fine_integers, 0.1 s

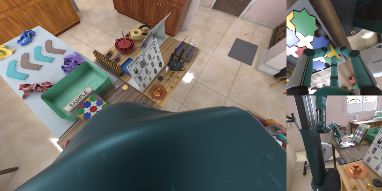R 172 135 37, 0 0 -100, -87 50 0, 15, tips 0 -18 151, 10 6 152, -15 9 151. Base. Camera 84 -24 850, 37 -16 -91, -40 -92 0
17175,13479,3698,15735,-27146,36,1492,0,-1826,15139,982,567,15220,-1532,884,15122,0,0,0

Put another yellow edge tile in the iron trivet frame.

17216,13478,3600,15741,-27158,30,43,0,-1576,14989,432,217,14870,-1132,685,14922,4,-5,-1
